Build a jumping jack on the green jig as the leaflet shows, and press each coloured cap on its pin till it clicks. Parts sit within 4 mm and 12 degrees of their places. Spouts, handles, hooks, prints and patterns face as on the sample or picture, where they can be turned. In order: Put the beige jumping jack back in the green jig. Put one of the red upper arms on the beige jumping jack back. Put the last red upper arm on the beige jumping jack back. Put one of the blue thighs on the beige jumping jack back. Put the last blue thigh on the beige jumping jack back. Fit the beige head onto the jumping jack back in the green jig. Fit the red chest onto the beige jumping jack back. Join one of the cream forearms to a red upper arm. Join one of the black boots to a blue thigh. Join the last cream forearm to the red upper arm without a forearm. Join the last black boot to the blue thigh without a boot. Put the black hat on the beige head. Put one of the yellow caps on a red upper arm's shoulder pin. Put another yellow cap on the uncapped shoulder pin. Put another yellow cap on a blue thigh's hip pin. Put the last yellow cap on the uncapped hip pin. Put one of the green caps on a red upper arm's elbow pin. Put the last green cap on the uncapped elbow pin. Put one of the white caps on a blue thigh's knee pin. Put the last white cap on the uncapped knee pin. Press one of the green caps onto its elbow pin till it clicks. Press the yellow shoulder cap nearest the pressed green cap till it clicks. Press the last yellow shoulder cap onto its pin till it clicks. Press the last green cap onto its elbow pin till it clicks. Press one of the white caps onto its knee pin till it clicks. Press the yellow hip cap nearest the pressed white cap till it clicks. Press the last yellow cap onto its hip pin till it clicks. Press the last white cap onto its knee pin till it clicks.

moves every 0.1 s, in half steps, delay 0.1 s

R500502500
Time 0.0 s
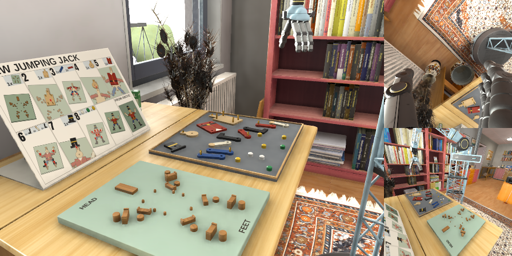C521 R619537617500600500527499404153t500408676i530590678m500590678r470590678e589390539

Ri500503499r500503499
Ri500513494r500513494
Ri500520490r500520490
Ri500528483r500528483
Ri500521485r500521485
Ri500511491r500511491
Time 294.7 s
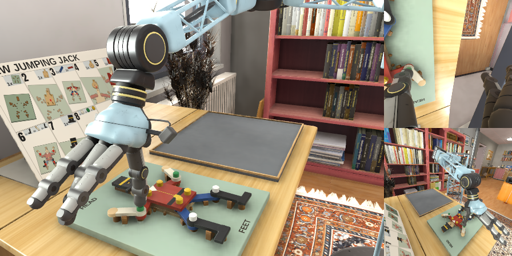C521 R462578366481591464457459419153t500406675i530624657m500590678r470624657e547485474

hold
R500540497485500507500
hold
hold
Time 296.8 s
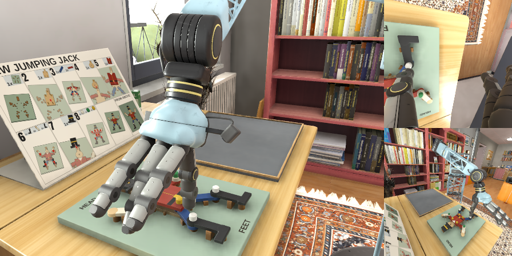C521 R488575357482593467457463418153t500408676i530624657m500590678r470624657e549471475

R502538501488500506500e503518527
R501546498484500508500
R498546496
hold
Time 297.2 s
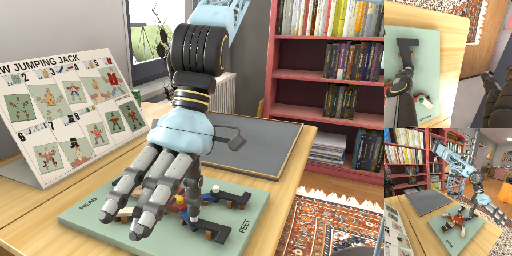C521 R490578357480591464458459419153t500406676i530624657m500590678r470624657e549472477

hold
hold
R493522500490502503500
R490500503500504497500
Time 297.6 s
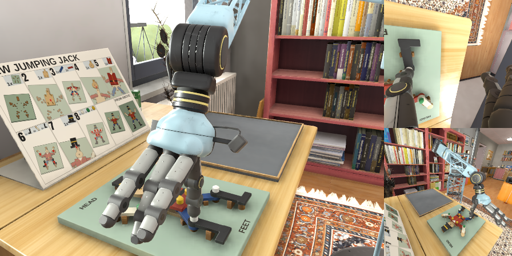C521 R490578357482592466459462417153t500408676i530624657m500590678r470624657e549472475

R482478514497504500500t500498499
R480462535493502503500e514480546
R471470561e516490563
R465494570e515502562
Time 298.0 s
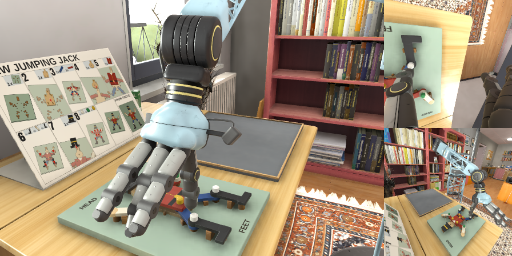C521 R488574360483594469457465417153t500408676i530624657m500590678r470624657e550469476

R472520554e510510544
R485534531e504516525
R495540511495500504500
R499536502491500506500
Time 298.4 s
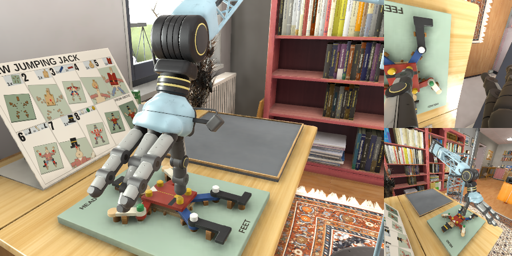C521 R483576371483593467457463418153t500407676i530624657m500590678r470624657e552473485

R502534501487500508500
R501546498484500508500
R500546497485500507500
Rt500501501
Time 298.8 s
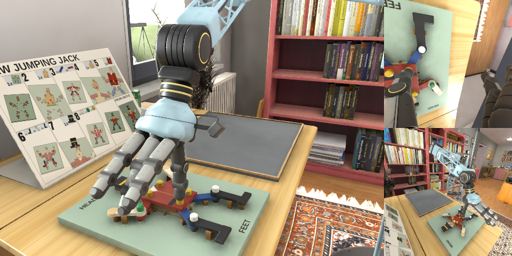C521 R483578371480591464458459419153t500407675i530624657m500590678r470624657e552474487

R496546495
hold
hold
R496522499490502503500
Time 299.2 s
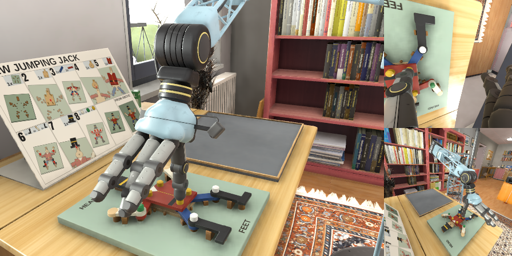C521 R483578371481592466458461418153t500408676i530624657m500590678r470624657e551473485

R496498502500502497500e504492508
R504478518498502499500t500498499e514478529
R518466537t500498499e523468553
R522484545e524476559
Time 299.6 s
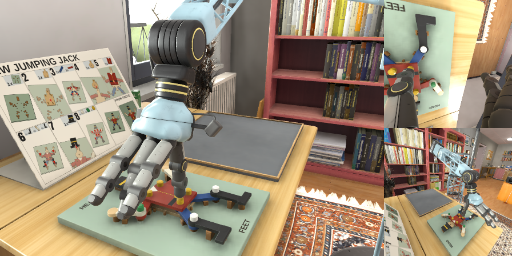C521 R483577372484594470457466416153t500408677i530624657m500590678r470624657e552472484

R518518533
R510540517493500503500
R505540506489500505500
R503538502485500507500
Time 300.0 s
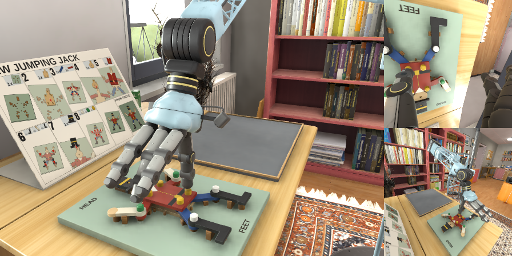C521 R487577379482592466457462418153t500407676i530624657m500590678r470624657e555471493

R501546498484500508500
R500548497485500507500t500501501
Rt500502501
hold
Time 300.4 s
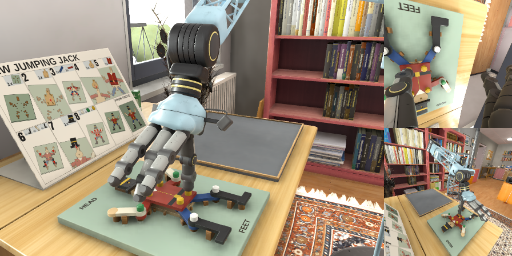C521 R487578379480591465459459419153t500407676i530624657m500590678r470624657e555470494

hold
R495524497492502501500e505516521
R497502498500502497500e502496504
R511480498497502500500t500498499e511476515
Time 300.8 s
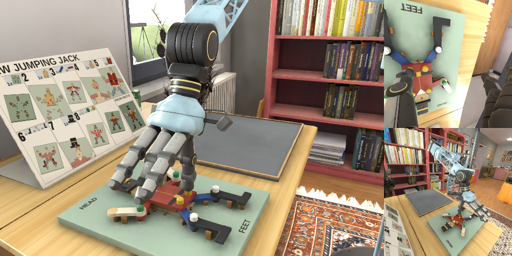C521 R487578380483593468458464417153t500410677i530624657m500590678r470624657e554470492

R535462506493502503500t500498499e523458533
R562468512e529452543
R574492513e528454537
R561520507e517474522
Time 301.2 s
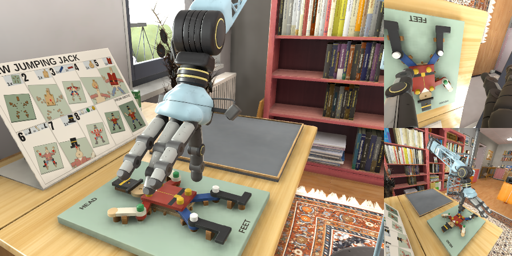C521 R494573381483593468457464417153t500408676i530624657m500590678r470624657e557465495

R535534506e506494512
R512540501494500501500e502510514
R503538500489500505500e503518520
R502536501487500508500e506522526
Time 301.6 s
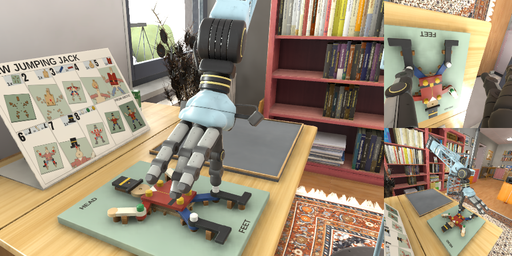C521 R502578381482592466457462418153t500407676i530624657m500590678r470624657e559463498

R501546498484500508500t500502501
hold
R497546498
R495544497483502507500
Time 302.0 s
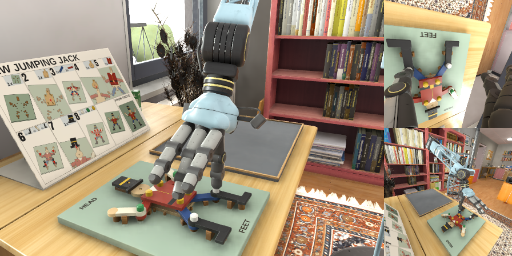C521 R503578382481592465459460418153t500407676i530624657m500590678r470624657e559463498

hold
R493540500481504506500
R493522500489504502500
R492496501498504499500
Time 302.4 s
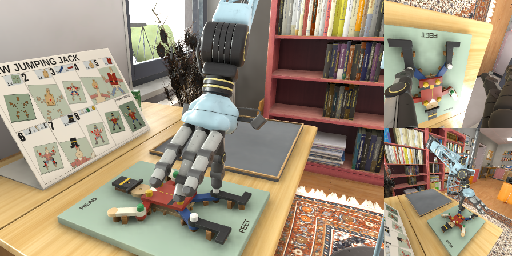C521 R503578381482593467459462417153t500408676i530624657m500590678r470624657e558463497

R488462504501504498500e511474508
R485430514505502496500t500499500
R471428538523502489500
R456444552539500479500e493456444
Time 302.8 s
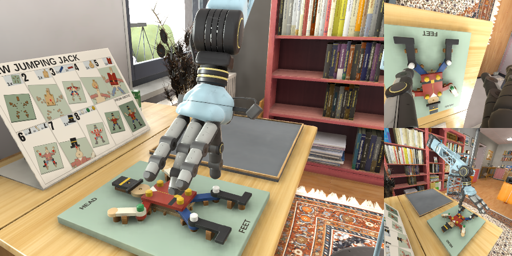C521 R501572383485595472456468416153t500408676i530624657m500590678r470624657e559459495

R458464546542500476500e484474430
R470476535533500482500e485484438
R486486520520500490500
hold
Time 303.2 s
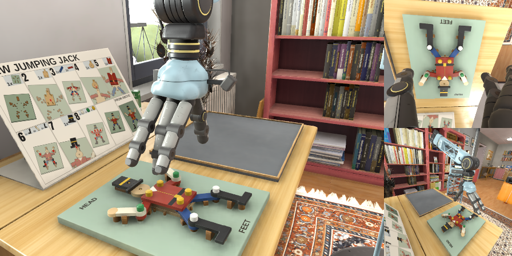C521 R494563393498600496453496412153t500407676i530624657m500590678r470624657e557454484

hold
R500502500
R497504500499500502500
R484514506488500506500
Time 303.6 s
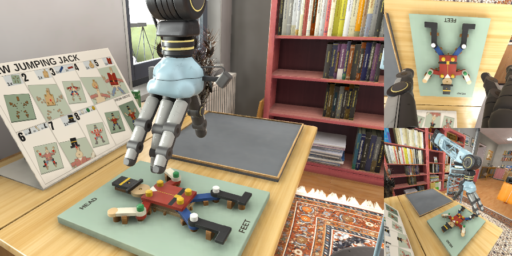C521 R493562394500600500453500412153t500407676i530624657m500590678r470624657e556454482

R468530514477500511500
R453544525466500517500
R444552527461500521500e520560600
R450544526463500521500
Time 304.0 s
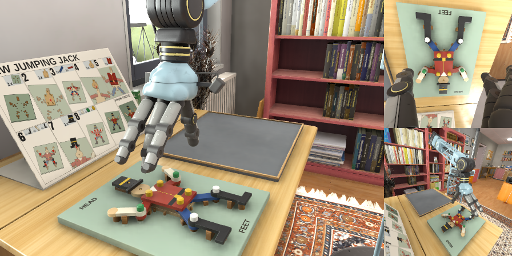C521 R488567396493599487454485412153t500407676i530625657m500590678r470624657e557459491

R462534519472500515500
R479518509484500508500
hold
hold
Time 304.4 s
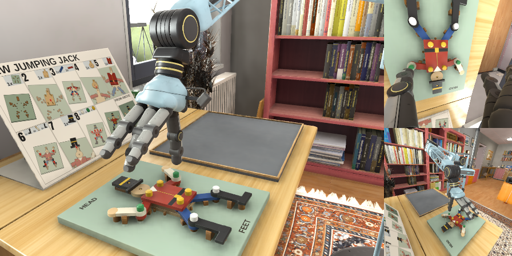C521 R479573399483593468457464417153t500407676i530624657m500590678r470624657e560470504

R500504500499500502500
R500504500
hold
R500504500
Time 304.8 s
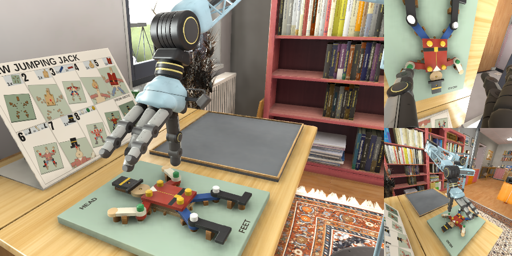C521 R479573399483593467457463418153t500407676i530624657m500590678r470624657e560470505

R500518500
R500534500
R501540498495500504500e500522510
R501536498488500506500
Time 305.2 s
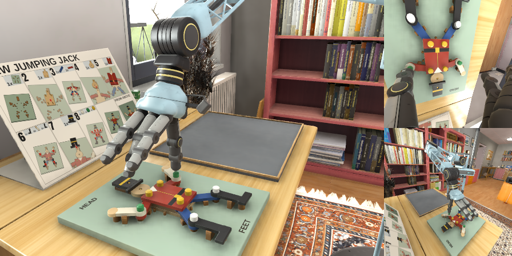C521 R479578399482593467457463418153t500407676i530624657m500590678r470624657e560472505

R503536500485500507500
R501548498483500507500t500501500
R501550496483500507500
hold
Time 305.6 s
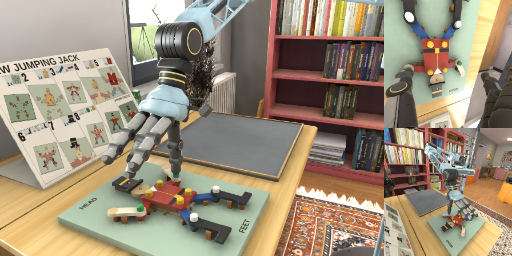C521 R480578399480592465458460419153t500407676i530625657m500590678r470624657e560474506

hold
hold
R498524499489502502500
R498500499500502497500
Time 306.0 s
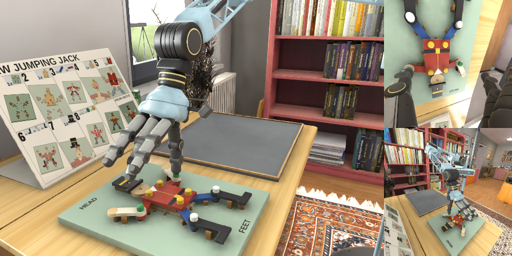C521 R480578399481592467458462418153t500408676i530625657m500590678r470624657e560473505

R502466494501500498500e508472503
R515432493504500498500t500499500e513450502
R542426486521500488500e502424460
R561442472539500479500
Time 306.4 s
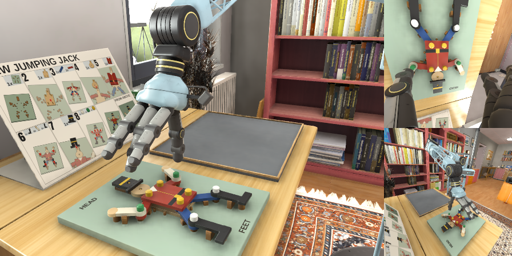C521 R481570399485595473456469416153t500407676i530625657m500590678r470624657e559468502

R563462464543500477500
R550472474536500481500
R527484490520500490500
R510496497508500496500
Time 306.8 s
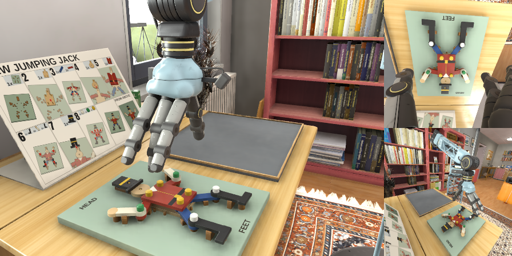C521 R493562394499600499454498411153t500407676i530624657m500590678r470624657e556454484

hold
hold
hold
hold
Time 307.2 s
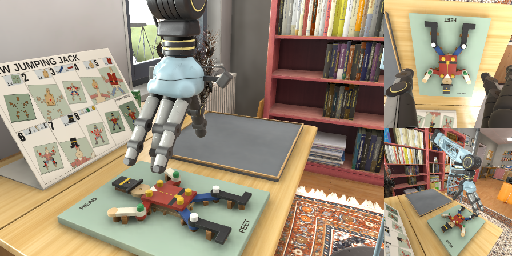C521 R493562394499600500454500411153t500407676i530624657m500590678r470624657e556453482

hold
hold
hold
hold
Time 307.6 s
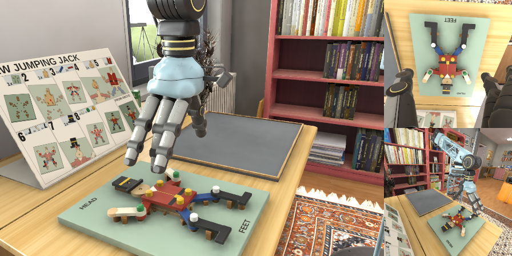C521 R493562394500600500454500411153t500407676i530624657m500590678r470624657e556453482

hold
hold
hold
hold
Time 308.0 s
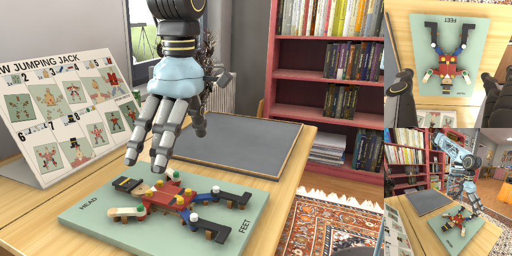C521 R493562394500600500454500411153t500407676i530624657m500590678r470624657e556453482

done
